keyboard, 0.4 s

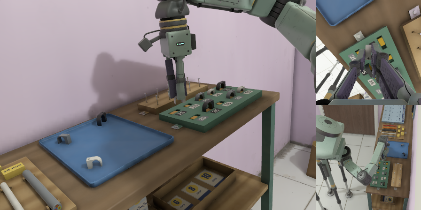R 30 185 604, -1 100 0, -23 0 97, 12. Base. Camera 268, -4 33 94, 99 13 0

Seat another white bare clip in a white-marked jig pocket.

> d90 f1 w49 q24 x4
